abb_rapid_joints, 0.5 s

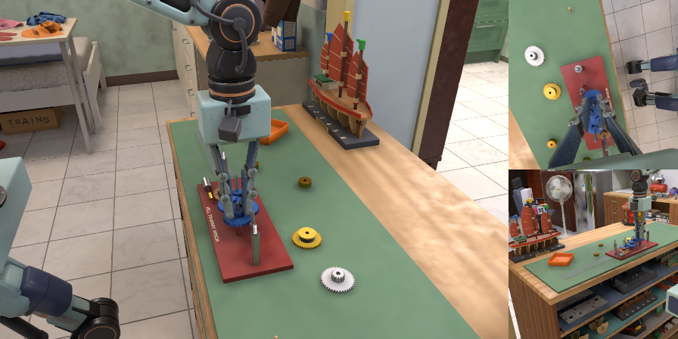R joints 59 33 54 101 -30 62 -84, 484 -153 84, -1 0 -100, -100 0 1, 16. Torso joints 287. Base. Camera 378 -682 465, 21 83 -51, 97 -26 -2
MoveAbsJ [58.8,32.6,54.1,101.3,-30.0,62.0,-84.3], vmax, fine, tool0;
g_MoveTo 16.1;
Set_torso [287.0];
Set_base [0.0,0.0,0.0];

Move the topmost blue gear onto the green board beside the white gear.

MoveAbsJ [60.3,30.1,55.7,97.8,-27.1,66.9,-87.2], vmax, fine, tool0;
g_MoveTo 8.7;
Set_base [-0.2,0.0,0.0];
